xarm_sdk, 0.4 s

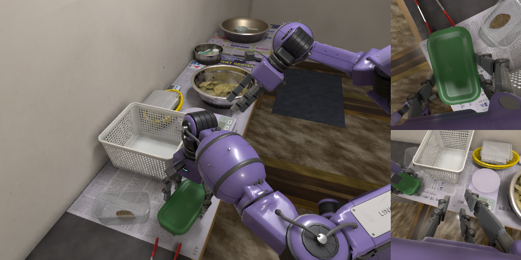R 585 -89 220, 57 12 -81, -7 -98 -20, 33. L 691 199 71, 11 18 -98, 93 -37 3, 97. Camera 577 643 722, 15 -75 -65, -98 -19 -1
right.set_servo_cartesian([585.3, -88.8, 219.8, -166.0, -33.5, -12.2])
right.set_gripper_position(218)
left.set_servo_cartesian([691.4, 198.6, 71.3, 178.0, -11.7, 68.6])
left.set_gripper_position(642)

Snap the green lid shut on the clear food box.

right.set_servo_cartesian([585.2, -88.6, 219.8, -166.0, -33.5, -12.2])
left.set_servo_cartesian([721.7, 220.0, 104.4, 175.2, -13.5, 52.4])
left.set_gripper_position(578)
